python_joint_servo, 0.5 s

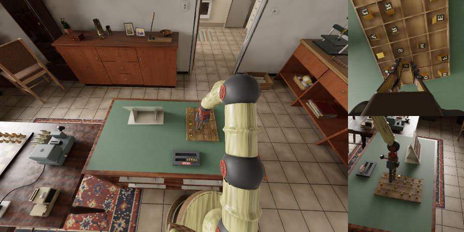R joints -13 49 -3 104 0 30 14, 622 139 45, 0 -1 -100, 0 -100 1, 20. Torso joints 258. Base. Camera 52 211 940, 58 14 -81, 23 -97 0
arm.servo_j([-0.232, 0.852, -0.049, 1.808, -0.007, 0.529, 0.237])
arm.gripper.move(0.020)
torso.move(0.258)
base.move(0.000, 0.000, 0.000)

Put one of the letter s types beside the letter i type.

arm.servo_j([-0.232, 0.823, -0.054, 1.818, -0.008, 0.554, 0.238])
arm.gripper.move(0.014)
